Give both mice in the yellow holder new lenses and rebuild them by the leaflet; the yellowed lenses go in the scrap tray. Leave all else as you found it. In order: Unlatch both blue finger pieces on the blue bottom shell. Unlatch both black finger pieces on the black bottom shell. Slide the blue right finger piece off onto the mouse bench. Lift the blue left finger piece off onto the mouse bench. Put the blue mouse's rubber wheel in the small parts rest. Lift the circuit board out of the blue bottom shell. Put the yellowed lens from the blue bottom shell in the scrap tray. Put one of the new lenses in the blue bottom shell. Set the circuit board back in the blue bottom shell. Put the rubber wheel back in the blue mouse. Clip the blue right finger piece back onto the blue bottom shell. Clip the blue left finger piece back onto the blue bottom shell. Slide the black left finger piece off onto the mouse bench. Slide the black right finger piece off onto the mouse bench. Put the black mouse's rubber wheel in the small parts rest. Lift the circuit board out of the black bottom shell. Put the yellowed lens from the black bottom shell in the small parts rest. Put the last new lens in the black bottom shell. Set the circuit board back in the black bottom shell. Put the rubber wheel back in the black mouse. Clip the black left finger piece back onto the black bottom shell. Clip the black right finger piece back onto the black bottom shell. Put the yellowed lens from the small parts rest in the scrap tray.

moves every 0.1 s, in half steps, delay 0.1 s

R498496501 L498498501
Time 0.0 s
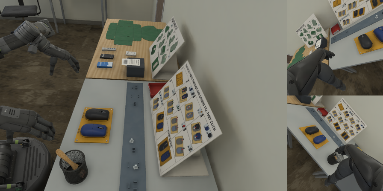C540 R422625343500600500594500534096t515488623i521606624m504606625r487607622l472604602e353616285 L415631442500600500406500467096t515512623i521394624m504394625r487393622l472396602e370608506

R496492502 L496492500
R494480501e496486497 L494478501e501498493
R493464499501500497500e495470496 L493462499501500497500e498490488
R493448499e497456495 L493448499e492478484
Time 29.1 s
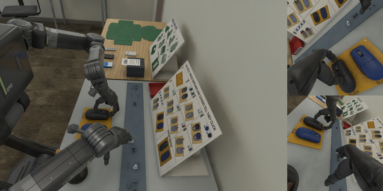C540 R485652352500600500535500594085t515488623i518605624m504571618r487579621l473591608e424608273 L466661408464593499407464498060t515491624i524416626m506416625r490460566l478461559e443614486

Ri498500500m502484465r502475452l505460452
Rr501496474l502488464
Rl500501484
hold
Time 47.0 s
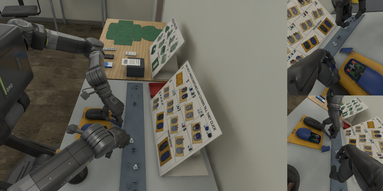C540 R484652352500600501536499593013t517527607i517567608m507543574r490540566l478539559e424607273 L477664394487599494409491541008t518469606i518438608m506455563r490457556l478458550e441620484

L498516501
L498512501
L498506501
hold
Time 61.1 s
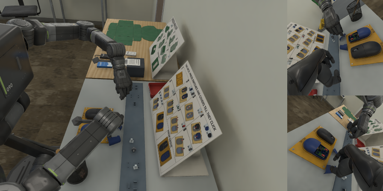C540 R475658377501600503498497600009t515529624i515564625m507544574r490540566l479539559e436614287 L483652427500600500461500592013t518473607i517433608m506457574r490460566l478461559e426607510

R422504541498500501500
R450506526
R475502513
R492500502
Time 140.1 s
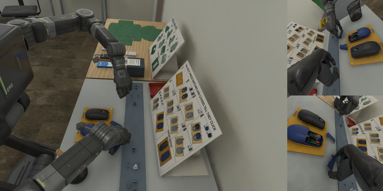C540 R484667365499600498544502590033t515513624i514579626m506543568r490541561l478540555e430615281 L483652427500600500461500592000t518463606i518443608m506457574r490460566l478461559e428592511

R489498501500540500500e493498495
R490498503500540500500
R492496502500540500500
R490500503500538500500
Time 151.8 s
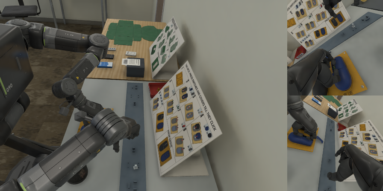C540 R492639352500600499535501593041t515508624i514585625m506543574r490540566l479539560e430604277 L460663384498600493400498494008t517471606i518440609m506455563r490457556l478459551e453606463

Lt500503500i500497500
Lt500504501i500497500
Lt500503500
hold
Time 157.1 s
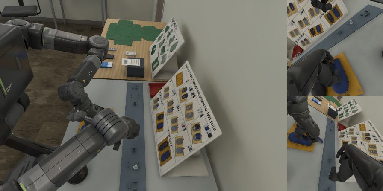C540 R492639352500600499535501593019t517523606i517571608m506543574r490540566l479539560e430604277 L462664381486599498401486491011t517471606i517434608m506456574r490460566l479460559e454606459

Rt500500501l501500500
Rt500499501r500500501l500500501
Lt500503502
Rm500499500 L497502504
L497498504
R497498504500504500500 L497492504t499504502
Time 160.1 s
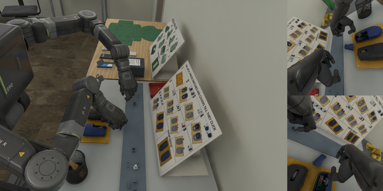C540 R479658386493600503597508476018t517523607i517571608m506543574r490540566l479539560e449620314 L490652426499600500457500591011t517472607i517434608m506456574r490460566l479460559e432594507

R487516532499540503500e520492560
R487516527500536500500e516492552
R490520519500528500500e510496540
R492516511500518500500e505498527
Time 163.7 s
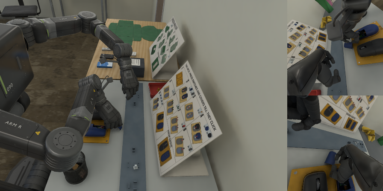C540 R476668393492600504585509448007t518529606i518560607m506543571r490540563l479539557e453615325 L491652427500600500461500592011t517472607i517434608m506456574r490460566l479460559e432594507

Rt500503498i501494497m500500497r500500497l500500498
Rm500500497r500500497l500500498
Rm500500497l500501498
hold
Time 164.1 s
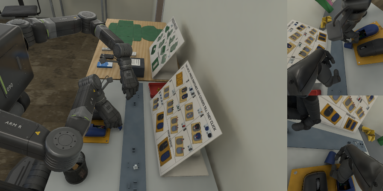C540 R476667393492600504585509448006t518530607i518560608m506543567r490540559l479540553e453615325 L490652427500600500461500592011t517472607i517434608m506456574r490460566l479460559e432594507

Rm500500497r500501498l500501498
hold
hold
R499494498m500501499r500502499l500501499e504490498
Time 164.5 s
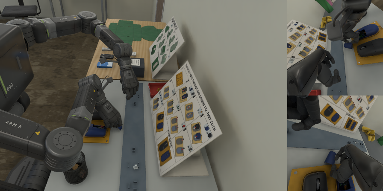C540 R476667393492600504585509448006t518530607i518560608m506543564r490541557l478541551e453615325 L490652427500600500461500592011t517472607i517434608m506456574r490460566l479460559e432594507

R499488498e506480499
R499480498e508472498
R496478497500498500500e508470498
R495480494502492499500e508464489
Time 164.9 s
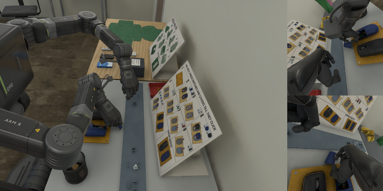C540 R476665393492600504585509448007t518530607i518560608m506544563r490542556l478542551e454612325 L491652427500600500461500592011t517472607i517434608m506456574r490460566l479460559e432594507

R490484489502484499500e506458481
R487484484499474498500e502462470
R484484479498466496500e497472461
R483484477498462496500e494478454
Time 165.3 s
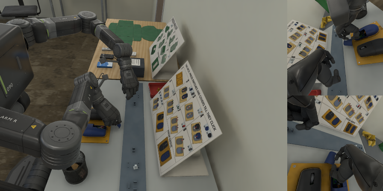C540 R474662391493600503592507463005t518531606i518558607m506544563r490542556l478542551e455604320 L490652427500600500461500592011t517472607i517434608m506456574r490460566l479460559e432594507

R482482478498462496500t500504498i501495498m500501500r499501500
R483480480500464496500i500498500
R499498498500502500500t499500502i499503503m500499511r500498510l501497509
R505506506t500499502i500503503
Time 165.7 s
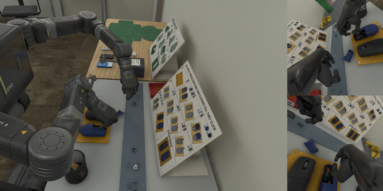C540 R472659387495600501598505480000t518535605i519554606m507544565r490542558l478541553e454601313 L490652427500600500461500592011t517472607i517434608m506456574r490460566l479460559e432594507

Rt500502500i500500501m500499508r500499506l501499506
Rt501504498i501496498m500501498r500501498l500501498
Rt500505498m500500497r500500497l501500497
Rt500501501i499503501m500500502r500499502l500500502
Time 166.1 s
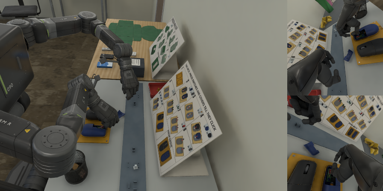C540 R473660389494600501596506474000t518537604i520553606m507544570r490541563l479540556e454602315 L491652427500600500461500592011t517472607i517434608m506456574r490460566l479460559e432594507

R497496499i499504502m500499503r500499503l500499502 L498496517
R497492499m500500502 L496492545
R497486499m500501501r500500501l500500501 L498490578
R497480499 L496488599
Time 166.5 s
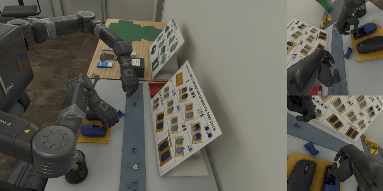C540 R473659389494600501596506474000t518537606i519557608m507543573r490540566l479539559e454602315 L490651435500600500460500592011t517472607i517434608m506456574r490460566l479460559e427594511

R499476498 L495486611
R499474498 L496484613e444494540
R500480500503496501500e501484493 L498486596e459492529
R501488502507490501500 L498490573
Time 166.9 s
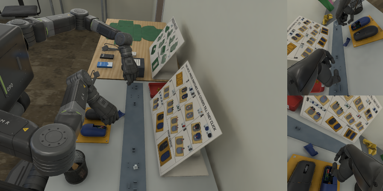C540 R473655389494600502597506475000t518537606i519557608m507544574r490540566l479539560e455599315 L490649457500600500460500592011t517472607i517435608m506456574r490460566l479460559e417594519

R505494504513482502500 L497492542
R506496508518474504500 L498496517
R508496511521470505500
R508496511521468505500
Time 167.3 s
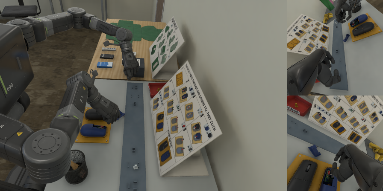C540 R474654391491599509599510489000t518537606i519557608m507544574r490540566l479539560e453599310 L490649463500600500460500592011t517472607i517435608m506456574r490460566l479460559e414594520

R507496512521466505500
R507496514522466504500
R509496513522466504500
R509496513522468504500e481506465
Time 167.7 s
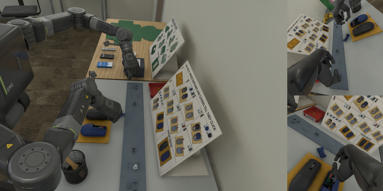C540 R475654394484597520598513513000t518537606i519557608m507544574r490540566l479539560e450601302 L490649463500600500461500592011t517472607i517435608m506456574r490460566l479460559e414594520

R508496511522468504500e483504473
R508496511523468506500
R509496513523468506500
R510496515522468504500
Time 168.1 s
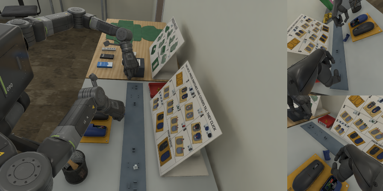C540 R477653398474591531591513540000t518537606i519557608m507544574r490540566l479539560e446603296 L490648463500600500460500592011t517472607i517435608m506456574r490460566l479460559e414593520

R510496515522466504500
R511498512522466504500
R511496512522468504500
R510496515522468504500
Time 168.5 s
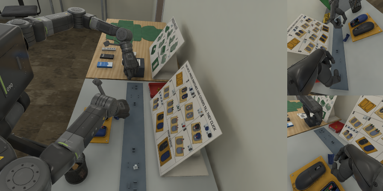C540 R479653401463585537579508561000t518537606i519557608m507544574r490540566l479539560e445607296 L490649463500600500460500592011t517472607i517435608m506456574r490460566l479460559e414593520

R508496516522466504500
R508498516522466504500
R510498515522466504500
R510496515522466504500
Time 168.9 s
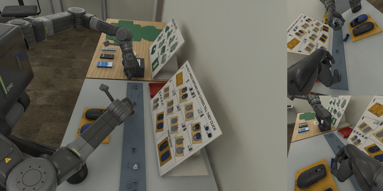C540 R481652404453579539565501576000t518537606i519557608m507544574r490540566l479539560e446612300 L490649463500600500460500592011t517472606i517435608m506456574r490460566l479460559e414593520

R507496514521468505500
R507496514520470503500
R504498512515478503500
R502498508512486501500
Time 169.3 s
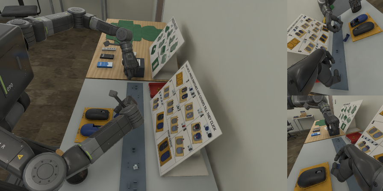C540 R482652408442572539548491587000t518537606i519557608m507544574r490540566l479539560e447620309 L490649463500600500460500592011t517472607i517435608m506456574r490460566l479460559e414593520

R499498503504492500500
R499496498502496499500
hold
R499498498
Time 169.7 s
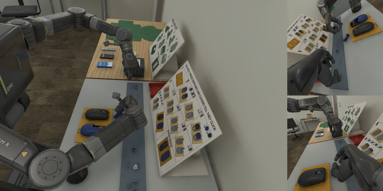C540 R483652408440570538543489589000t518537606i519557608m507544574r490540566l479539560e448621313 L490648463500600500460500592011t517472607i517435608m506456574r490460566l479460559e414593520

hold
Re505488497
Re510472493
Re513460491
Re512456493
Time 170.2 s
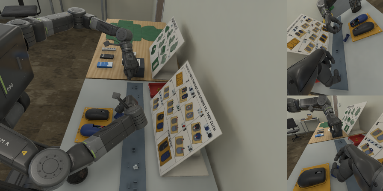C540 R483652408440570538543489589000t518537606i519557608m507544574r490540566l479539560e449619312 L490649463500600500461500592011t517472607i517435608m506456574r490460566l479460559e414594520

Re513454495
Re512454498
Re512458501
hold
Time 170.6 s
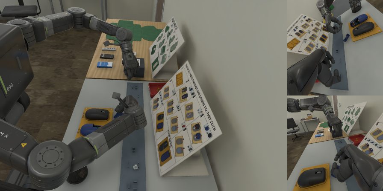C540 R483652408440570538543489589000t518537606i519557608m507544574r490540566l479539560e452608311 L490649463500600500460500592011t517472607i517435608m506456574r490460566l479460559e414593520

hold
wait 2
Rt500499501i500501501
Rt500494507i498510510
Rt500479516i496527517
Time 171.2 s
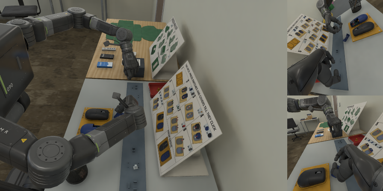C540 R483652408440570538543489589000t518536607i518558609m507544574r490540566l479539560e452607311 L490649463500600500460500592011t517472607i517435608m506456574r490460566l479460559e414593520

Rt500461517i496538514
Rt497461509i499532505
Rt498476501i501521498
Rt498489498
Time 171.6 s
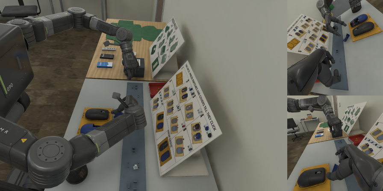C540 R483652408440570538543489589061t516495625i515599625m507544574r490540566l479539560e452607311 L490649463500600500460500592011t517472607i517435608m506456574r490460566l479460559e414593520

Rt499495499
hold
R499502498t500508501i500495502
R498514496t500514501i499490502
R498524496t500514500i500489501
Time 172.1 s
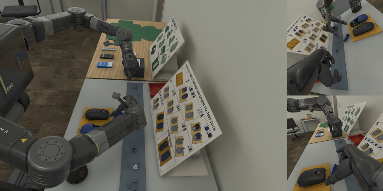C540 R483652408440570538543489589065t515494624i515603625m507544574r490540566l479539560e452608311 L490649463500600500460500592011t517472607i517435608m506456574r490460566l479460559e414593520

R498528496t500511500i500488500
R499528498500502500500t500505500i500490500
R501528497t500505500i500498500
R499524498t501518499i501488500m500500498r500500498l500500499
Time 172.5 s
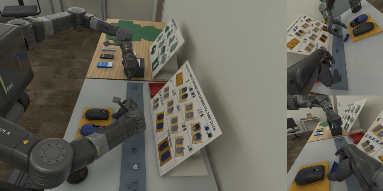C540 R483658408440570538544489589044t515507624i515588626m507544574r490540566l479539560e451612312 L490649463500600500460500592011t517472607i517435608m506456574r490460566l479460559e414593520

R499512498t500502500i500497500m499500500r500501500l501500500
Rt500510499i500488499m500500499r500500499l500500499
Rt499493500i499503499m500500501r500500501l500500501
Ri500504500
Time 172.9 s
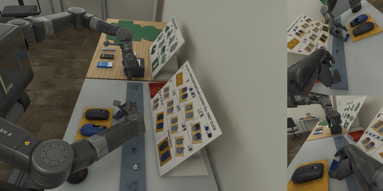C540 R483661408440570539544489589029t515517624i515578625m506544573r490540565l479539559e451613313 L490649463500600500460500592011t517472607i517435608m506456574r490460566l479460559e414593520

hold
Rt500497500
hold
R497508499498498501500
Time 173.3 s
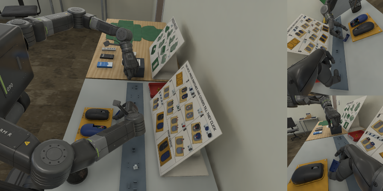C540 R483661408440570538544489589039t515510624i515585626m506544574r490540566l479539560e451613313 L490649463500600500460500592011t517472606i517435608m506456574r490460566l479460559e414593520

R497518499
R497524499498496501500
R499520498
R499516498
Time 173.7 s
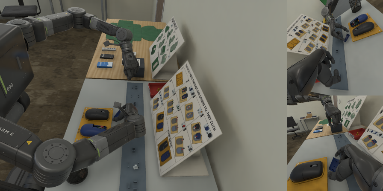C540 R483665408439570537543490590039t515510624i515585626m506544574r490540566l479539560e451614315 L490649463500600500460500592011t517472607i517435608m506456574r490460566l479460559e414593520

R497512499
R497506499
R497500499499500498500
hold
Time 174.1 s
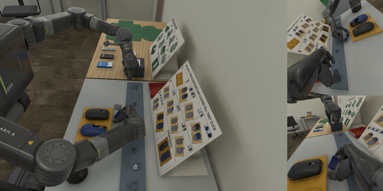C540 R483667408439570536542490590039t515510624i515585626m506544574r490540566l479539560e451616316 L490649463500600500461500592011t517472607i517435608m506456574r490460566l479460559e414593520

hold
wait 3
R498498496
hold
R498498496
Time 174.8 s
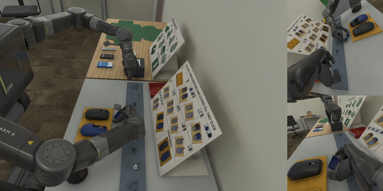C540 R483667408439571536542491590039t515510624i515585626m506544574r490540566l479539560e451616316 L490649463500600500460500592011t517472607i517435608m506456574r490460566l479460559e414593520

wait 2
Rt501506500i500495500
Rt501511500i500490500
Rt500511500i500488500
Rt500503500i500497500r500500499l500500499
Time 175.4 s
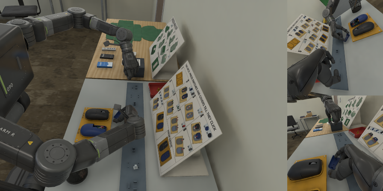C540 R483667408439571536542491590026t515519624i515576626m506544574r490540566l479539560e451616315 L490649463500600500460500592011t517472607i517435608m506456574r490460566l479460559e414593520

Rt500503500i500498500m500500497r500500497l501500498
Rt500504499i500497499l501500497
Ri500496499m500500497r500500497
Ri500496499m500500497r500501498l500501498
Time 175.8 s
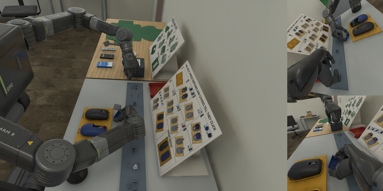C540 R483667408439571536542491590025t515520624i515575625m506544571r490540563l479539557e451616315 L490649463500600500460500592011t517472606i517435608m506456574r490460566l479460559e414593520

Rt500504500
Rr500501499l500501499
hold
hold
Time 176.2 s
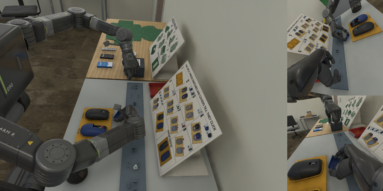C540 R483667408439571536542491590024t515520624i515575625m506544569r490541562l479540556e451616316 L490649463500600500460500592011t517472607i517435608m506456574r490460566l479460559e414593520

R497496499
R497494499
R499494498
Ri501497500
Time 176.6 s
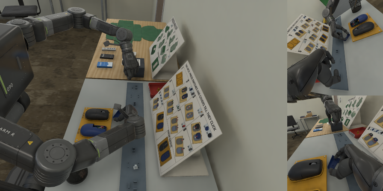C540 R483666408439571536542491590021t516522624i515573625m506544569r490541561l479540556e451616315 L490649463500600500460500592011t517472606i517435608m506456574r490460566l479460559e414593520

R499496498t500503500
Ri500497500
hold
Rt500501500i500499500
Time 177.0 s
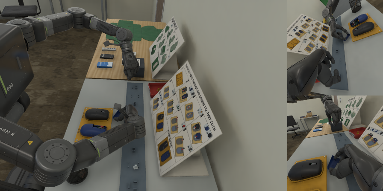C540 R483666408439571536542491590020t516523624i515572625m506544569r490541561l479540556e451616315 L490649463500600500460500592011t517472606i517435608m506456574r490460566l479460559e414593520

Rt500500499i501500500
Rt500499500i500501500
Rt500498500i500502500
Rt500498500i500502500
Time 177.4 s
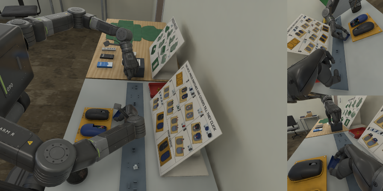C540 R483666408439571536542491590022t515521624i515573625m506544569r490541561l479540556e451616315 L490649463500600500460500592011t517472607i517435608m506456574r490460566l479460559e414593520

Rt500498500i500501500
Rt500497500m500500502r500500502l500500501
Ri500501500m500500504r500499503l500499502
R496496497m500500504l500499503
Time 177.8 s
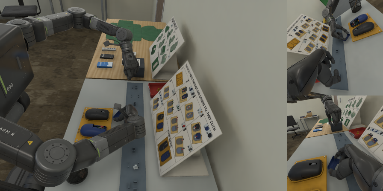C540 R483666408439571536542491590025t515519624i516574625m506544571r491541563l479540557e451616315 L490649463500600500460500592011t517472607i517435608m506456574r490460566l479460559e414593520

R496492497m500500503r500500502
R499488498r500500502
R499484498l500500501
R499482498m500500501
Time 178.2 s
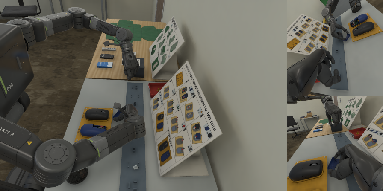C540 R483665408439571536542491590026t515518624i516575625m506544574r491540565l479539559e451615315 L490649463500600500460500592011t517472607i517435608m506456574r490460566l479460559e414593520

R497480499
R499484498
hold
hold
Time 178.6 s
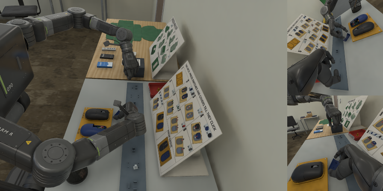C540 R483662408439571536542491590026t515518624i516575625m506544574r491540566l478539559e451614314 L490649463500600500460500592011t517472607i517435608m506456574r490460566l479460559e414593520

hold
R501498506503504501500t500506500i500495500
R502498512504508500500t500511500i500490500
R505500518505510502500t500512500i500489500
R504502516504510500500t500511500i500489500
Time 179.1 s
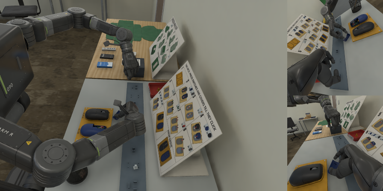C540 R484662410440570540546489588013t515527624i516567625m506544574r491540566l478539559e451615315 L490649463500600500460500592011t517472607i517435608m506456574r490460566l479460559e414593520

R502506512503508501500t500503499i500496499
R500510504t501514495i502485495m500500498r499500498l501500498
R501514502t500502500i500497500m500499500r499500500l501500500
R500514500t500504499i500496499m500500499
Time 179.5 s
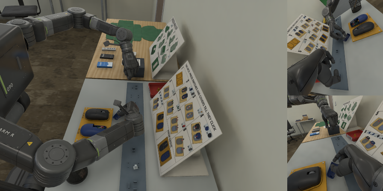C540 R485664412441569543549488586000t516539622i517554623m506544573r490540565l479539558e451617316 L490649463500600500460500592011t517472607i517435608m506456574r490460566l479460559e414593520

R497514499t501514494i502487494m500500498r500500498l500500499
R496512497t499497501i499504501m500500501r500500501l500500501
Rt501506499i501495499m500500499r500500499l500500499
R499500498t502518493i503483492m500500497r500501497l500500498
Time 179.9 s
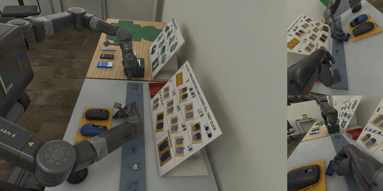C540 R484667412441569543549488586000t515539622i517554623m506543573r490540565l479539559e450618316 L490649463500600500460500592011t517472607i517435608m506456574r490460566l479460559e414593520

Rt500497501i499504501m500500501r500500501l500500501
Rt499493503i498507503r500500502
Rr500500502
Rr500500501
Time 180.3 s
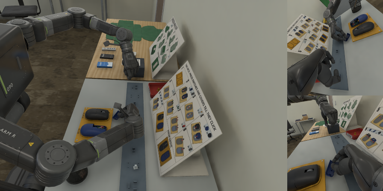C540 R484667412441569543549488586000t515536624i516558625m507543574r490540566l478539560e450618316 L490649463500600500460500592011t517472607i517435608m506456574r490460566l479460559e414593520

Rt500499500
hold
R497498499t500506500i500494500
Ri501494500
R495498498i501493499
